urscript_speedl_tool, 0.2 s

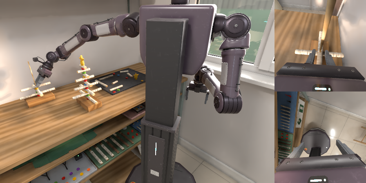R 385 588 989, 0 100 0, 90 0 -43, 110. L -675 484 1038, -49 75 -45, -68 0 73, 32. Base. Camera 611, -1 47 88, 100 1 0

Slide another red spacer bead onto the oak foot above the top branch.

speedl(in_tool([0.000, 0.000, 0.000, 0.00, 0.00, 0.00]), a=5) # right
rq_move(0) # right
speedl(in_tool([-0.053, 0.005, -0.155, 0.00, 0.00, 0.00]), a=5) # left
rq_move(180) # left
set_base([0.000, 0.000, 0.00])
